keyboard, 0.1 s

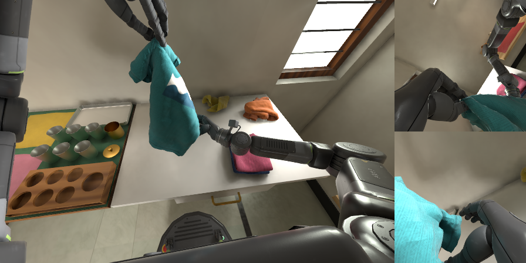R -44 405 361, -98 16 -6, -8 -6 100, 90, tips 15 -6 124, 21 99 126, 4 99 125, -12 100 122, -28 100 105. L -82 90 333, 39 88 25, -91 34 22, 0, tips 17 -40 125, 23 -54 127, 4 -48 125, -12 -47 121, -28 -49 109. Base. Head -8 48. Camera 1380, 0 77 64, 100 -1 0

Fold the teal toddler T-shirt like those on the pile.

R> a7 s1 x1
